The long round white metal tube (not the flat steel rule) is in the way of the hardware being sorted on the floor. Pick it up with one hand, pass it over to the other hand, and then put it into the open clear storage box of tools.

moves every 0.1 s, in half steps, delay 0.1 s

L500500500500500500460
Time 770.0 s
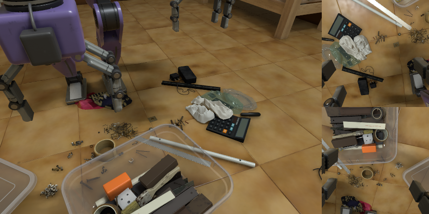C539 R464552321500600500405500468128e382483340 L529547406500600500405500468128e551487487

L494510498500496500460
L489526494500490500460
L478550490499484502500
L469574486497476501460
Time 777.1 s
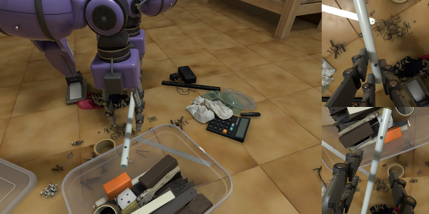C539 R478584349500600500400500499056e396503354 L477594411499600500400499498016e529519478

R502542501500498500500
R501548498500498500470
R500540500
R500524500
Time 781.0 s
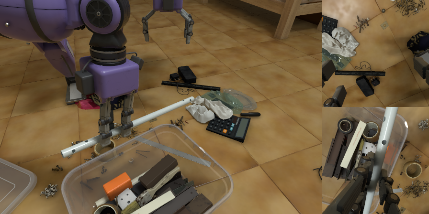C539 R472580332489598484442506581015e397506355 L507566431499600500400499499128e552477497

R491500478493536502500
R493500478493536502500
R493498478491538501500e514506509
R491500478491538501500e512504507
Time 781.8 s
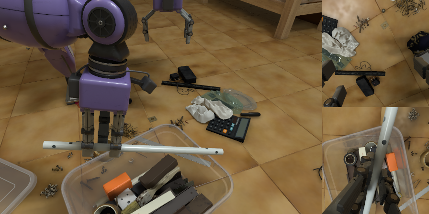C539 R469581323478596483490516598015e403505357 L507566431499600500400499499128e552477497

R497584492498514499500
R499594497
R500592500e539510528
R502580501e543504527
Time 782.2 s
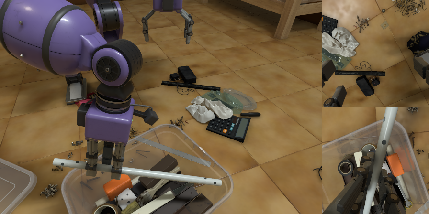C539 R469603322476596484497516599015e413508363 L507566431499600500400499499128e552477497

R503564499e543504527
R502552501498500499500
R502538501
R502522501
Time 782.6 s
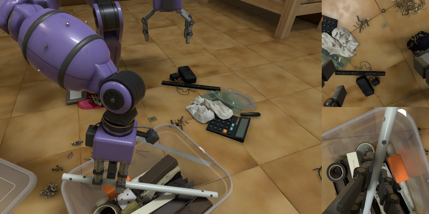C539 R469613322476596483497516599015e423508370 L507566431499600500400499499128e552477497

R501512498
hold
hold
hold
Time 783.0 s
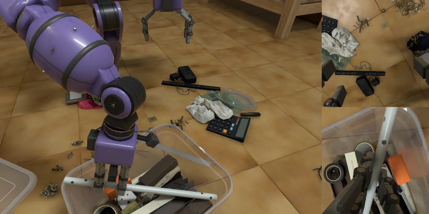C539 R469614322477596483497517599015e425508371 L507566431499600500400499499128e552477497

R500500500500500500524
hold
hold
hold
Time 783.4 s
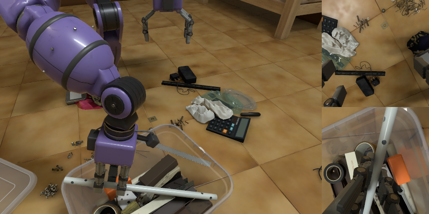C539 R469614322477596483497517599020e425508371 L507566431499600500400499499128e552477497

hold
hold
hold
hold
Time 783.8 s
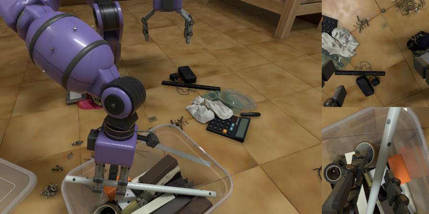C539 R469614322477596483497517599039e425508371 L507566431499600500400499499128e552477497

R501494503
R505480504
R510458508
R515434512
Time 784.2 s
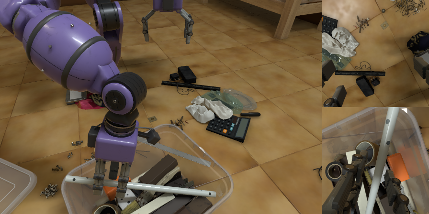C539 R470609323477596482497517598039e420508367 L507566431499600500400499499128e552477497

R514414518500500500540
R508400524502500501540
R498396529502500501540
R489398534502502501540e447490471
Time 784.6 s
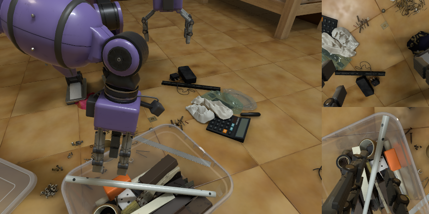C539 R471586329478596482496518598046e407505358 L507566431499600500400499499128e552477497

R480406535502502501540e453484472
R474420535502500501540e460472465
R477438528503500503540e471470470
R482460519503502503540e484478479
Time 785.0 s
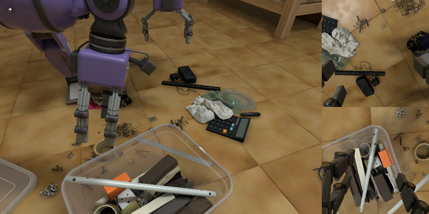C539 R467570335478596482496518598109e397501352 L507566431499600500400499499128e552477497

R490478509501502503528e493486489
R496492505502500501500e500492496
hold
hold
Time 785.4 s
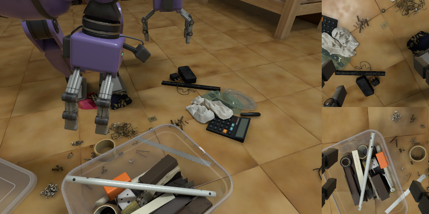C539 R466568336477596482497517598128e396499350 L507566431499600500400499499128e552477497

hold
hold
hold
hold
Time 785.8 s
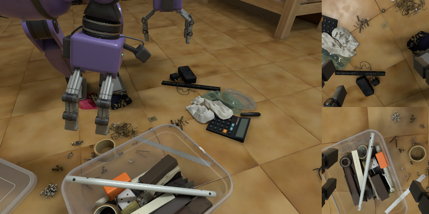C539 R466568336477596483497517598128e396499350 L507566431499600500400499499128e552477497

hold
hold
hold
hold
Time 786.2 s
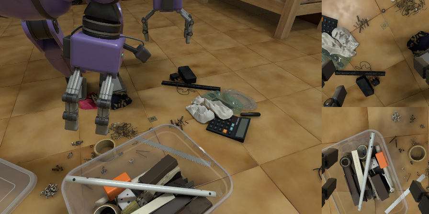C539 R466568336477596483497517598128e396499350 L507566431499600500400499499128e552477497

done
